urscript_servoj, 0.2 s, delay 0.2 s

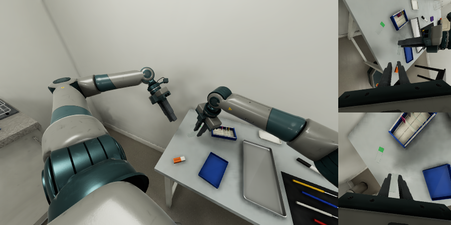R joints 87 -10 -88 81 -96 79 -67, 520 269 80, 3 23 -97, -36 -91 -22, 24. L joints -15 88 17 116 124 -71 25, 441 389 147, 8 -66 -75, 6 -75 66, 20. Torso joints 683. Base. Camera 113 66 568, 53 56 -63, 73 -68 0
servoj([1.5117, -0.1811, -1.5345, 1.4187, -1.6762, 1.3786, -1.1733]) # right
rq_move(206) # right
servoj([-0.2615, 1.5272, 0.2912, 2.0222, 2.1729, -1.2452, 0.4316]) # left
rq_move(216) # left
set_torso([0.683])
set_base([0.000, 0.000, 0.0000])

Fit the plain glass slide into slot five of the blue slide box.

servoj([1.4902, -0.1498, -1.5049, 1.4899, -1.6700, 1.3133, -1.4395]) # right
rq_move(212) # right
servoj([-0.2666, 1.4314, 0.1707, 1.9610, 2.3610, -1.1311, 0.2353]) # left
set_base([0.000, 0.000, 0.0003])
